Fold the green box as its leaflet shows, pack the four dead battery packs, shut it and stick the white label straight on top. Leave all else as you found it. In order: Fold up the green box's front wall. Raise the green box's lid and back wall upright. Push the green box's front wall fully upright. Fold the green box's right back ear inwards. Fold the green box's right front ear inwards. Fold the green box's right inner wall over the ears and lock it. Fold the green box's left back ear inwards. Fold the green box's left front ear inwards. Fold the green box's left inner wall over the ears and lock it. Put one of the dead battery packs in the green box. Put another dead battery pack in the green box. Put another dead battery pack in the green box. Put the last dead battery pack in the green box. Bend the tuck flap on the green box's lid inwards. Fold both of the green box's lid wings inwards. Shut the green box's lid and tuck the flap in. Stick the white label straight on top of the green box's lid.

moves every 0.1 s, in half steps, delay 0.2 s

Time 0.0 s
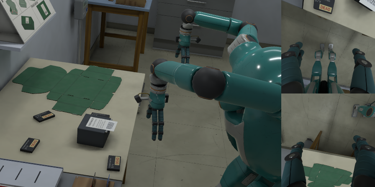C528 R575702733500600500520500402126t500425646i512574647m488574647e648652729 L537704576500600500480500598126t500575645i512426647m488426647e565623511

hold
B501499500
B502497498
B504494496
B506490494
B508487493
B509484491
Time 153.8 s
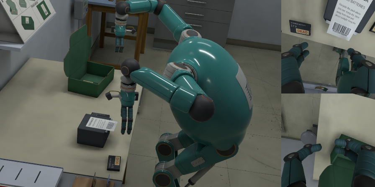C528 R498710761499600500516500401030t500476630i512523631m488523631e548659816 L515714591500600500486500599104t500561645i512440647m488440646e580672558

B482505500
hold
hold
hold
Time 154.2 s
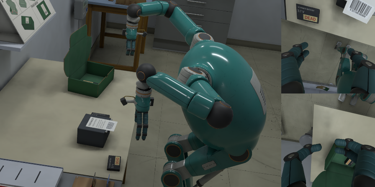C528 R507710756499600500516500401030t500476630i512523631m488523631e558659812 L524714586500600500486500599104t500561645i512440647m488440646e588672553

hold
hold
hold
hold
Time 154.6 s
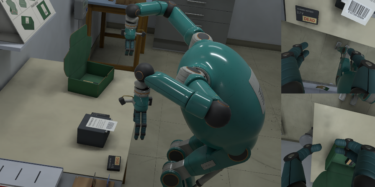C528 R506710757499600500516500401030t500476630i512523631m488523631e557659812 L523714587500600500486500599104t500561645i512440647m488440646e588672553

L478522471500504500500
L455546441500510500500
L445556432500512500500e484502495
L445554432498512501500
L446554433498512501500
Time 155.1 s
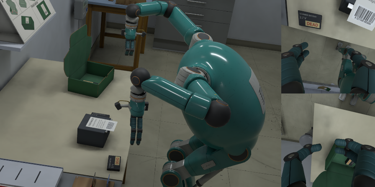C528 R506710757499600500516500401030t500476630i512523631m488523631e557659812 L518719580500600500489500599104t500561645i512440647m488440646e587671553

L451550437498512501500
L466534456e478502497
L483516478498504501500
L494504495
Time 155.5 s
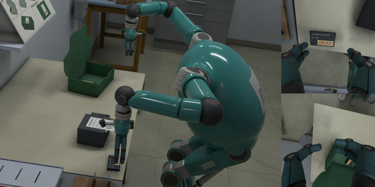C528 R506710757499600500516500401030t500476630i512523631m488523631e557659812 L507731566501600500498500600104t500561645i512440647m488440646e580670552

hold
hold
L494514495t500497500i500501500m500501500
L488526491501502502500t500492501i500504501m500505501
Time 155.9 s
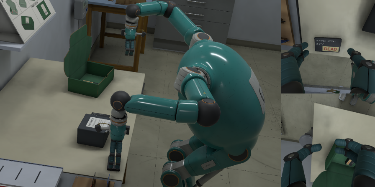C528 R506710757499600500516500401030t500476630i512523631m488523631e557659812 L504733563501600500500500600104t500561645i512440647m488440646e578671552

L491530495t500496500i500503500m500504500
L497528500t500497500
L500522500t500494501i500505501m500505501
L500516500t500497500i500505500m500506500
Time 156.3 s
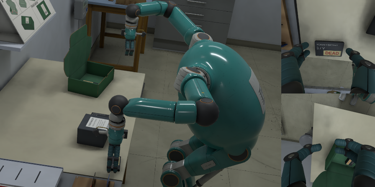C528 R506710757499600500516500401030t500476630i512523631m488523631e557659812 L503737562500600500501500600096t500556646i512442647m488443647e577671552

L500514500t500492500i500512500m500512499
Lt500492500i500511500
Lt500490499i500512500m500513497
Lt500491498i500513496m500512492
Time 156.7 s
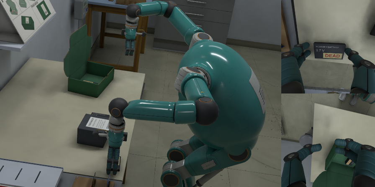C528 R506710757499600500516500401030t500476630i512523631m488523631e557659812 L503739562499600499501501600092t500554646i512444647m488446646e576670552

L502510499t500493498i500513495m500506495
L502508499t500503501i500515493m500502502
L502500499t500495502i500500503m500509500
L503490500t500487502i500502505m500513499e500506500
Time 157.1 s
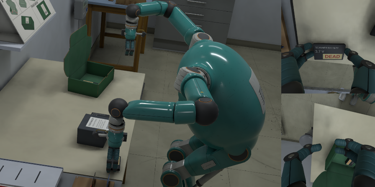C528 R506710757499600500516500401030t500476630i512523631m488523631e557659812 L503740562499600500501500600079t500551644i512455643m488456641e576670552

L501476502t500478500i500505506m500516496e500506500
L500464500t500480499i500512501m500514497e503500500
L500474500t500480498i500515499m500517493e503498500
Lm500518494
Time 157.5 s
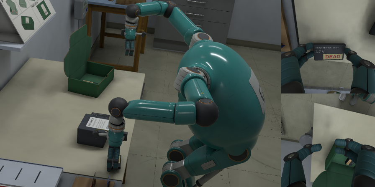C528 R506710757499600500516500401030t500476630i512523631m488523631e557659812 L503738562500600500501500600078t500551646i512455646m488457642e577671552

L500498500i500514499
hold
hold
hold
